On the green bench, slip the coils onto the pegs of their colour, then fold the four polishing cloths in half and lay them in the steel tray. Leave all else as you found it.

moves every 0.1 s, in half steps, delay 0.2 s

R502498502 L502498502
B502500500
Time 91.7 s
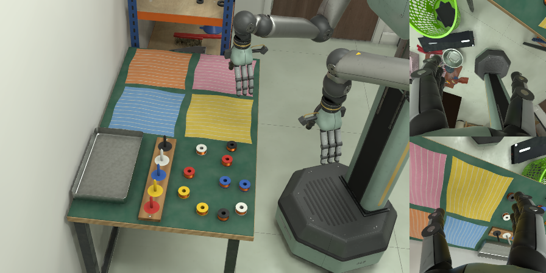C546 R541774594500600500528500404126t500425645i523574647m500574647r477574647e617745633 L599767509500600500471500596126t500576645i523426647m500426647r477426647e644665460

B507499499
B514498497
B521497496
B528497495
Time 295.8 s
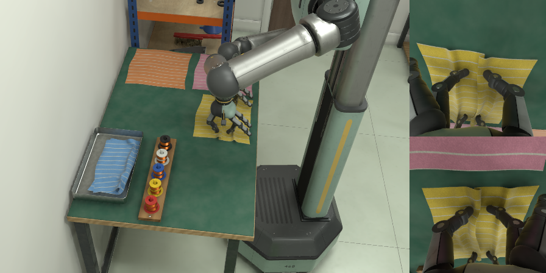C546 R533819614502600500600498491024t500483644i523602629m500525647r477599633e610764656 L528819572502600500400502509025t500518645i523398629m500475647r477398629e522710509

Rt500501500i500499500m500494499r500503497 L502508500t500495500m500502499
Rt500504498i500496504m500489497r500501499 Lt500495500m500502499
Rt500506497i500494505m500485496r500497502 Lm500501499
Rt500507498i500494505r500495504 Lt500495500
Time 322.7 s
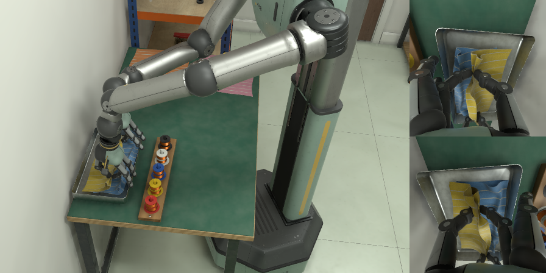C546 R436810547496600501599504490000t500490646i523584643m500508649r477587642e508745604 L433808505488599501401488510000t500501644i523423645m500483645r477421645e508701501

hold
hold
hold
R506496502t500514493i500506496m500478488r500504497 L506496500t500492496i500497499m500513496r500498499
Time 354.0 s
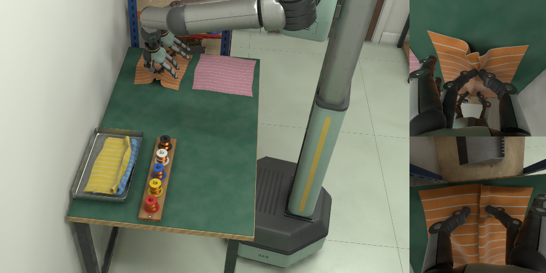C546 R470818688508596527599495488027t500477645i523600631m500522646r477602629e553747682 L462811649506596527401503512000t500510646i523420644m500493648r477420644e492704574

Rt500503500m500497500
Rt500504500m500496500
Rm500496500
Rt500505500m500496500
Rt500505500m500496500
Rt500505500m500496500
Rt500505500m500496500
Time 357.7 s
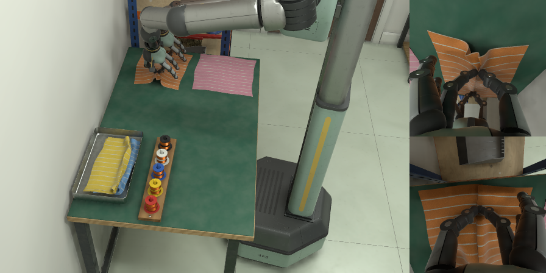C546 R470818688508596527599495488000t500493646i523578645m500504648r477582644e553747682 L462811649506596527401503512000t500510646i523420644m500493648r477420644e492704574

Rr500498501
Rr500497501
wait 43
R502496500500500498500t500512494i500502499m500480489r500502499
R500492498t500500497i500512494m500495495r500511494
R498488498500502498500t500486499i500517490m500513498r500517490
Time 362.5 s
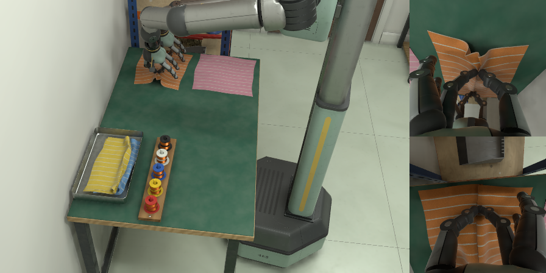C546 R470818688509596527599494488000t500493646i523578645m500505648r477578645e553747682 L462811649506596527401503512000t500510646i523420644m500493648r477420644e492704574

R500486498500502496500t500482500i500516490m500519499r500519488
Rt500484500i500512491r500516489
R502496498500500498500i500510492
R502498498500502496500
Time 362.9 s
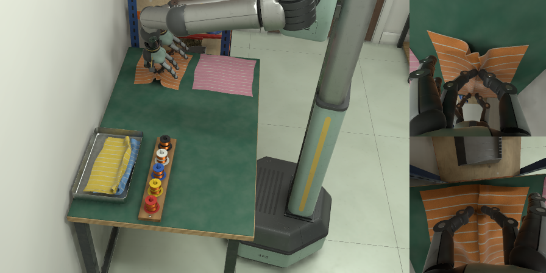C546 R470817688512596526599492487023t500479645i523596635m500519647r477598633e551746681 L462811649506596527401503512000t500510646i523420644m500493648r477420644e492704574

hold
R502500500500500498500
R502500500500500496500
R502500500
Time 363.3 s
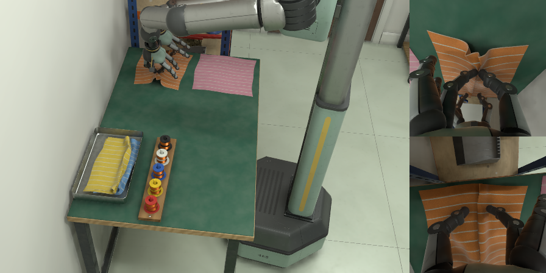C546 R470817688514596526598489486032t500474645i523602629m500524647r477603629e549745681 L462811649506596527401503512000t500510646i523420644m500493648r477420644e492704574

R502502500
R504506500
R502506500
R504506500
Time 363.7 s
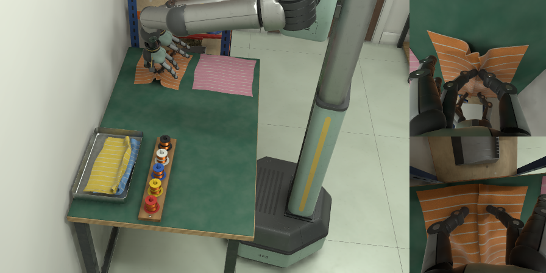C546 R470818688515595526598488486032t500474645i523602629m500524647r477603629e548744680 L462811649506596527401503512000t500510646i523420644m500493648r477420644e492704574

R506508498
R508508497t500499501
R512506497
R518506497
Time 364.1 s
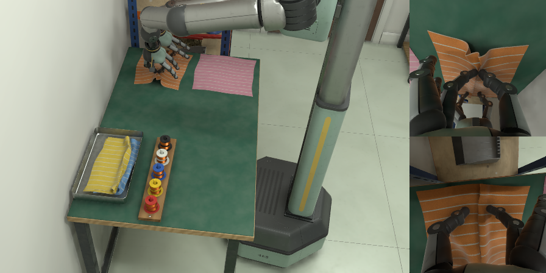C546 R470818688514596526598489486031t500475644i523602629m500524647r477603629e548744681 L462811649506596527401503512000t500510646i523420644m500493648r477420644e492704574

R520508499t500499501
R522508499500500496500
R524508498t500503500
R526510498
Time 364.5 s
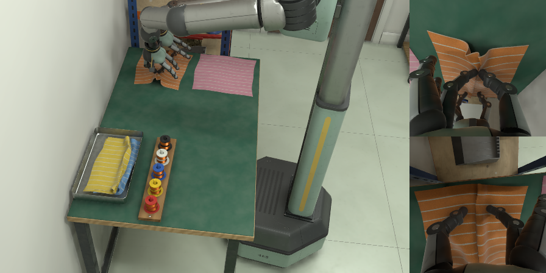C546 R471818688514596526598490486036t500470646i523602629m500524647r477603629e551746681 L462811649506596527401503512000t500510646i523420644m500493648r477420644e492704574

R524510498t500506500
R524510498t500507499
R524510498t500508499
R524510500t500509499
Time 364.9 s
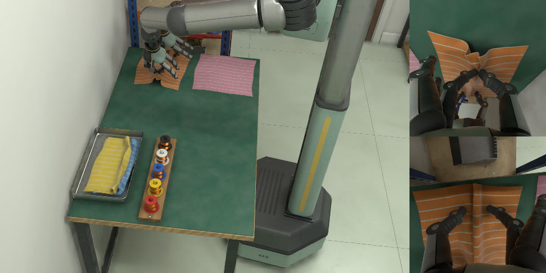C546 R474818687514596526598490486036t500470646i523602629m500524647r477603629e554748681 L462811649506596527401503512000t500510646i523420644m500493648r477420644e492704574

R524510500t500509499
R524510498
R522508499t500507499
R518508499500500494500t500506498
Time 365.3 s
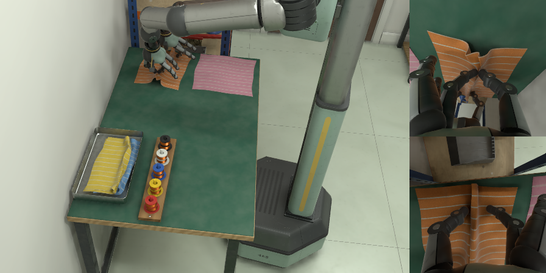C546 R477818687514596526598490486032t500474645i523602629m500524647r477603629e557750681 L462811649506596527401503512000t500510646i523420644m500493648r477420644e492704574

hold
hold
hold
Rt500502500
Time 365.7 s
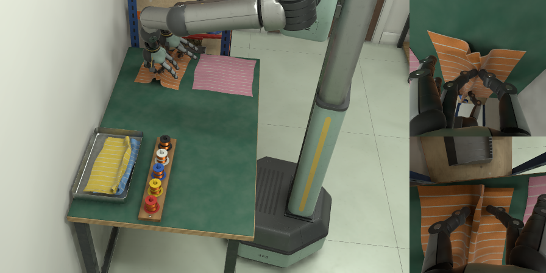C546 R478818687515595526598489486029t500477644i523602629m500524647r477603629e558751681 L462811649506596527401503512000t500510646i523420644m500493648r477420644e492704574

hold
Rm500499500
R506504500500500498500t500503501m500495500
R504500500m500494500
R504496502500500500500t500504501m500494500
R502494502t500505500m500494500
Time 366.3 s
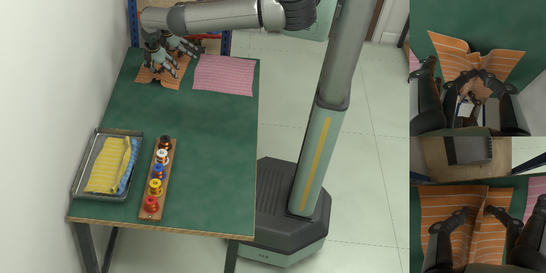C546 R478818687515595526598488486028t500477644i523602629m500522647r477603629e558750681 L462811649506596527401503512000t500510646i523420644m500493648r477420644e492704574

Rt500506500m500494500
Rt500506500m500494500
Rt500505500m500494500
R502496498t500506500m500494500
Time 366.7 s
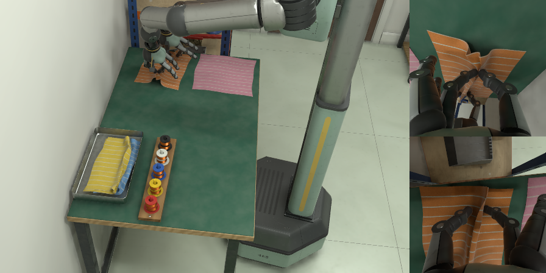C546 R478818688515595526598488486014t500483645i523602629m500514647r477603629e558751681 L462811649506596527401503512000t500510646i523420644m500493648r477420644e492704574

Rt500506500m500494500
Rt500506500m500494500
Rt500506500m500494500
Rt500506499m500493499
